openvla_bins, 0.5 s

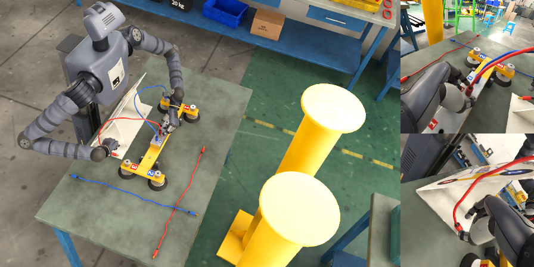R -469 92 1919, 6 45 89, 10 -89 44, 16, tips 15 25 125, 15 69 126, 6 44 74, -10 40 66, -21 39 60. L -211 -13 1957, -69 67 26, -50 -71 49, 15, tips 15 -26 124, 15 -68 126, 7 -43 74, -10 -41 65, -21 -39 59. Base. Camera 2478, 11 -62 -78

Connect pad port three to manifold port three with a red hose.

129 137 143 128 126 124 43 128 128 128 128 128 128 128 128 128 128 128 128 128 128 128 128 128 128 128 128 128 39 128 128 128 128 128 128 128 128 128 128 128 128 128 128 128 128 128 128
